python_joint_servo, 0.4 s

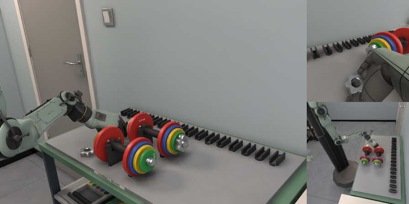R joints -69 0 91 -41 -65 105, 378 440 35, 17 47 -87, 95 -30 2, 44, tips 20 13 148, 19 99 150, 8 53 89, -13 48 79. Torso joints 768. Base. Camera 387 -696 554, 13 93 -33, 98 -17 -8
arm.servo_j([-1.202, 0.002, 1.581, -0.713, -1.130, 1.839])
arm.gripper.move(0.044)
arm.move_thumb(0.020, 0.013, 0.148)
arm.move_index(0.019, 0.099, 0.150)
arm.move_middle(0.008, 0.053, 0.089)
arm.move_ring(-0.013, 0.048, 0.079)
torso.move(0.768)
base.move(0.000, 0.000, 0.000)

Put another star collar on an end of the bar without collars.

arm.servo_j([-1.202, 0.002, 1.582, -0.714, -1.131, 1.839])
arm.gripper.move(0.031)
arm.move_thumb(0.020, 0.024, 0.148)
arm.move_index(0.020, 0.089, 0.150)
arm.move_middle(0.007, 0.053, 0.089)
